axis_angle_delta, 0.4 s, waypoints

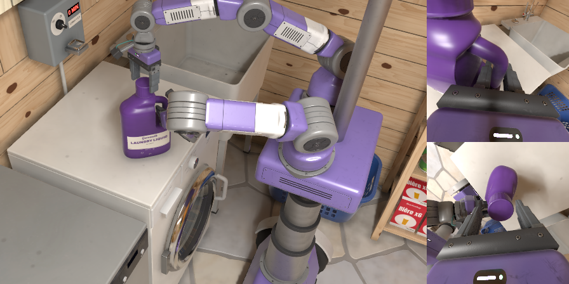R 557 88 294, 1 0 -100, 93 -36 1, 74. L 521 28 155, 71 -59 -39, -64 -77 0, 28. Camera -48 1140 1206, 24 -68 -69, -92 -39 7

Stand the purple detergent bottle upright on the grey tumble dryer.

right position: -2.0 -2.5 3.5; rotation: 0.82 -0.42 -0.39 13.1; gripper: 9.4
left position: 0.1 0.3 2.6; rotation: 0.79 -0.61 -0.01 3.1; gripper: 0.0
